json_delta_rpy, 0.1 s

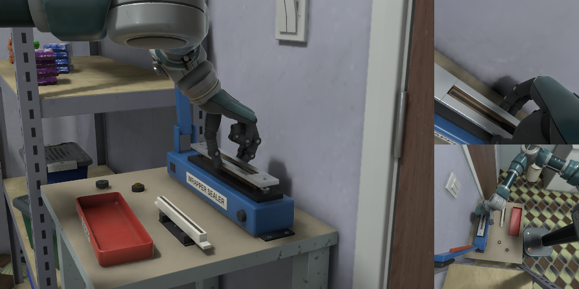R 622 -88 89, 0 0 -100, 99 -11 0, 32, tips 15 24 124, 24 71 125, 6 71 125, -10 43 56, -22 42 51. Base. Camera 117 -815 350, 53 81 -26, 84 -55 -1

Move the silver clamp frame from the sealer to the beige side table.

{"arm": {"position": {"x": 0.5, "y": -0.1, "z": 4.1}, "grip": 0.18}}
